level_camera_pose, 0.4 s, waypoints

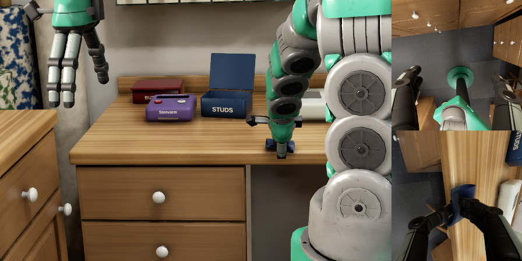R 192 513 1474, 7 75 66, 8 -66 75, 7, tips 0 -12 143, 12 11 145, -12 13 145. L -182 219 949, 0 100 0, 27 0 96, 126, tips 0 75 145, 12 -74 147, -12 -74 147. Camera 530, -1 30 95, 100 4 0
R548628618507575566508434575007t500500500i500500500m500500500 L454555487500600500527500596126t500500500i500500500m500500500

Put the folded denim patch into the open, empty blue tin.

R548627619507575566508434574000t500504500i500496500m500497500
